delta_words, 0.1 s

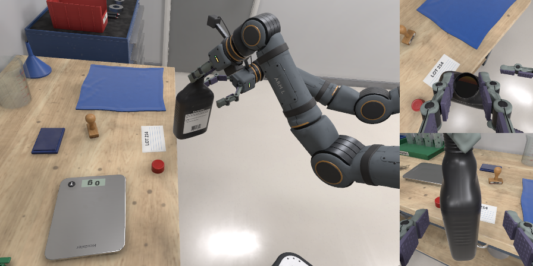R 97 463 690, -84 32 -44, -46 1 89, 94. L 51 375 651, -46 77 44, 70 0 72, 32. Camera 1537, 9 67 73, 99 -14 0

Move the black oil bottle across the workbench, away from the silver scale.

R left 32 down 15 near 20 cw 1 L right 1 up 3 away 5 tipaway 1 cw 1 close 18
